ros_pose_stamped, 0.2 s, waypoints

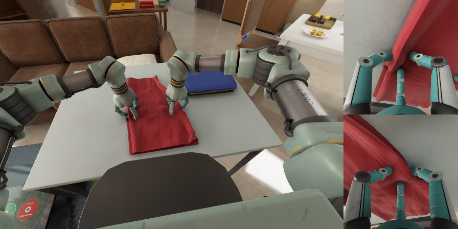R 540 -93 16, 0 7 -100, -86 -52 -4, 41, tips 0 -30 145, 24 14 145, -24 14 145. L 537 113 16, 0 -7 -100, 87 -48 3, 42, tips 0 31 145, 24 -14 145, -25 -14 145. Base. Head -9 52. Camera 100 -11 531, 61 -9 -79, -15 -99 0
right_pose: {position: {x: 0.5396, y: -0.0929, z: 0.0163}, orientation: {x: -0.870, y: 0.491, z: 0.017, w: 0.030}}
right_gripper: {position: 0.0412}
right_thumb: {thumb_x: 0.0000, thumb_y: -0.0300, thumb_z: 0.1454}
right_index: {index_x: 0.0237, index_y: 0.0139, index_z: 0.1448}
right_middle: {middle_x: -0.0245, middle_y: 0.0143, middle_z: 0.1454}
left_pose: {position: {x: 0.5365, y: 0.1133, z: 0.0157}, orientation: {x: 0.861, y: 0.507, z: -0.018, w: 0.031}}
left_gripper: {position: 0.0420}
left_thumb: {thumb_x: 0.0000, thumb_y: 0.0306, thumb_z: 0.1454}
left_index: {index_x: 0.0242, index_y: -0.0139, index_z: 0.1448}
left_middle: {middle_x: -0.0246, middle_y: -0.0144, middle_z: 0.1450}
base: {forward: 0.0000, left: 0.0000, turn_left: 0.000}
head: {pan: -0.151, tilt: 0.901}

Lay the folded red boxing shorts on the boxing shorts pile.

right_pose: {position: {x: 0.5396, y: -0.0920, z: 0.0152}, orientation: {x: -0.870, y: 0.491, z: 0.016, w: 0.029}}
right_gripper: {position: 0.0359}
right_thumb: {thumb_x: 0.0000, thumb_y: -0.0273, thumb_z: 0.1452}
right_index: {index_x: 0.0222, index_y: 0.0124, index_z: 0.1443}
right_middle: {middle_x: -0.0211, middle_y: 0.0121, middle_z: 0.1447}
left_pose: {position: {x: 0.5361, y: 0.1123, z: 0.0145}, orientation: {x: 0.861, y: 0.507, z: -0.017, w: 0.029}}
left_gripper: {position: 0.0352}
left_thumb: {thumb_x: 0.0000, thumb_y: 0.0266, thumb_z: 0.1456}
left_index: {index_x: 0.0216, index_y: -0.0125, index_z: 0.1449}
left_middle: {middle_x: -0.0207, middle_y: -0.0120, middle_z: 0.1450}
base: {forward: 0.0001, left: 0.0001, turn_left: 0.000}
